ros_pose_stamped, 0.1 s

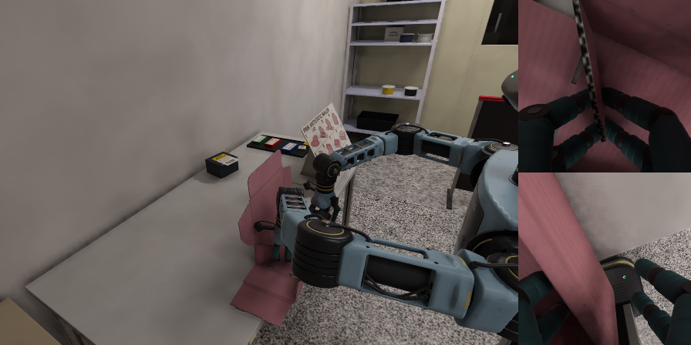R 493 -116 853, 0 1 -100, -31 -95 -1, 56, tips 19 -37 131, 19 35 131, -19 35 131, -19 -34 131. L 540 93 839, 11 5 -99, 47 -88 1, 0, tips 19 2 128, 19 -10 128, -19 -5 129, -19 5 129. Base. Camera 201 662 1501, 51 -72 -48, -83 -56 -5
right_pose: {position: {x: 0.4930, y: -0.1155, z: 0.8526}, orientation: {x: -0.988, y: 0.156, z: -0.001, w: 0.005}}
right_gripper: {position: 0.0560}
right_thumb: {thumb_x: 0.0190, thumb_y: -0.0371, thumb_z: 0.1306}
right_index: {index_x: 0.0186, index_y: 0.0351, index_z: 0.1308}
right_middle: {middle_x: -0.0186, middle_y: 0.0354, middle_z: 0.1311}
right_ring: {ring_x: -0.0186, ring_y: -0.0344, ring_z: 0.1311}
left_pose: {position: {x: 0.5396, y: 0.0934, z: 0.8386}, orientation: {x: -0.968, y: -0.244, z: -0.061, w: 0.008}}
left_gripper: {position: 0.0000}
left_thumb: {thumb_x: 0.0188, thumb_y: 0.0024, thumb_z: 0.1280}
left_index: {index_x: 0.0186, index_y: -0.0104, index_z: 0.1285}
left_middle: {middle_x: -0.0186, middle_y: -0.0049, middle_z: 0.1291}
left_ring: {ring_x: -0.0186, ring_y: 0.0046, ring_z: 0.1293}
base: {forward: 0.0000, left: 0.0000, turn_left: 0.000}

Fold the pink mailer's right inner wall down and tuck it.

right_pose: {position: {x: 0.5027, y: -0.1208, z: 0.8512}, orientation: {x: -0.998, y: 0.056, z: -0.001, w: 0.001}}
right_gripper: {position: 0.0559}
right_thumb: {thumb_x: 0.0189, thumb_y: -0.0371, thumb_z: 0.1316}
right_index: {index_x: 0.0186, index_y: 0.0353, index_z: 0.1307}
right_middle: {middle_x: -0.0186, middle_y: 0.0354, middle_z: 0.1313}
right_ring: {ring_x: -0.0186, ring_y: -0.0344, ring_z: 0.1312}
left_pose: {position: {x: 0.5414, y: 0.0963, z: 0.8223}, orientation: {x: -0.968, y: -0.242, z: -0.059, w: 0.012}}
left_thumb: {thumb_x: 0.0185, thumb_y: -0.0123, thumb_z: 0.1194}
left_index: {index_x: 0.0186, index_y: 0.0146, index_z: 0.1142}
left_middle: {middle_x: -0.0186, middle_y: 0.0235, middle_z: 0.1097}
left_ring: {ring_x: -0.0186, ring_y: -0.0241, ring_z: 0.1097}
base: {forward: -0.0001, left: 0.0000, turn_left: 0.000}
